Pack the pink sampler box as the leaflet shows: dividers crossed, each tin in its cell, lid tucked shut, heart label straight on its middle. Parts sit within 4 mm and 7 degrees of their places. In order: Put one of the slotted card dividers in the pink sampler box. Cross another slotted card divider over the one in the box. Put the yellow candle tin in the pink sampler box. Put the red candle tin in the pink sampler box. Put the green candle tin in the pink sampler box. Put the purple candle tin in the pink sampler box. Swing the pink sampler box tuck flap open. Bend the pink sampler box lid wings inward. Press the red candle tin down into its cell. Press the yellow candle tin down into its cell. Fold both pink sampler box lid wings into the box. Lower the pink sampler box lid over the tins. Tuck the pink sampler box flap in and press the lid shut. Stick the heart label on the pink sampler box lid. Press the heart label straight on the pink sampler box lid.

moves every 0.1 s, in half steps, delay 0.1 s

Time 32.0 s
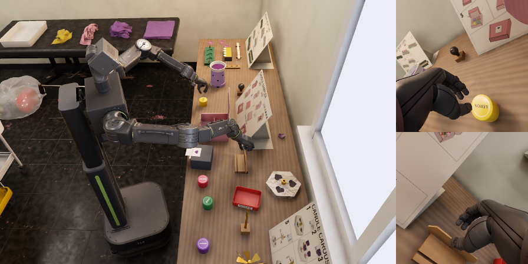C545 R551807522500600500600500494022t513522605i520556606m505557605r491533555l482533550e479731474 L496806647500600500411500454014t513474604i520448605m505447605r492467555l482467550e408728652

L499498497
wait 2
L499500497t500501501i500498501m500501500
Lt500509502i499489502m499507495
Lt500521502i497476502m499515480
Lt500531499i494470499m499515467
Lt500528497i494475496m501509468
Li495486496m501501478
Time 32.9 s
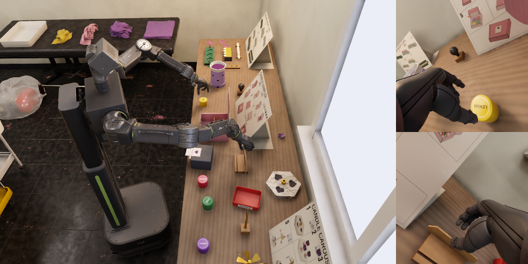C545 R551807522500600500600500494022t513522605i520556606m505557605r491533555l482533550e479731474 L496806646500600500411500454049t512502605i515416606m505464574r492467555l482467550e408728652

Lm501500489
Lt500503499m500499495
Lm500500498
Li500497499
hold
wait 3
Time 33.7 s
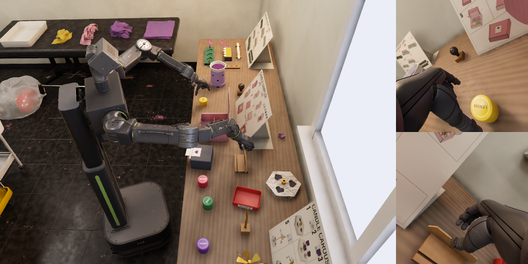C545 R551807522500600500600500494022t513522605i520556606m505557605r491533555l482533550e479731474 L496806646500600500411500454060t512510603i513412604m505463562r492467555l482467550e408728652

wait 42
R499516497 L497518497t500494501i500505501
R500534496 L498538495
R502552494 L498560495t500494502i500502501
R502560494 L498570495t500491502i500504501m500500499r500500499l500500499e523538486
R500558496 L498566495t500497500i500497499m499500500r499500500l500500501e524532484
R497548497 L497556497t500493501i500503501m500500499r500500499l500500499
